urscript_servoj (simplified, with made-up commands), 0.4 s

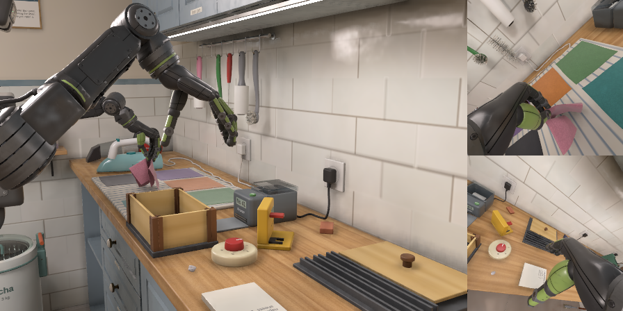R joints 103 84 -64 113 -98 99 -141, 394 -425 293, -1 0 -100, 97 -26 -1, 96, tips 15 -12 123, 21 106 124, 4 106 125, -13 107 122, -28 104 102. L joints 78 73 -71 109 68 -65 34, 510 342 128, 3 1 -100, -100 8 -3, 0, tips 16 -46 122, 20 -58 126, 4 -55 124, -13 -52 122, -27 -54 109. Torso joints 437. Base. Camera 93 -1204 406, 43 89 -17, 90 -43 -1
right: servoj([1.8054, 1.4718, -1.1151, 1.9756, -1.7164, 1.7202, -2.4542])
right: rq_move(0)
right: set_thumb([0.015, -0.012, 0.123])
right: set_index([0.021, 0.106, 0.124])
right: set_middle([0.004, 0.106, 0.125])
right: set_ring([-0.013, 0.107, 0.122])
right: set_little([-0.028, 0.104, 0.102])
left: servoj([1.3616, 1.2665, -1.2387, 1.8981, 1.1839, -1.1425, 0.5862])
left: rq_move(255)
left: set_thumb([0.016, -0.046, 0.122])
left: set_index([0.020, -0.058, 0.126])
left: set_middle([0.004, -0.055, 0.124])
left: set_ring([-0.013, -0.052, 0.122])
left: set_little([-0.027, -0.054, 0.109])
set_torso([0.437])
set_base([0.000, 0.000, 0.0000])

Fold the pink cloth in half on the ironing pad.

left: servoj([1.3589, 1.2650, -1.2304, 1.8645, 1.2369, -1.1100, 0.4875])
left: set_thumb([0.018, -0.066, 0.112])
left: set_index([0.020, -0.042, 0.119])
left: set_middle([0.005, -0.051, 0.122])
set_base([0.000, 0.000, -0.0001])
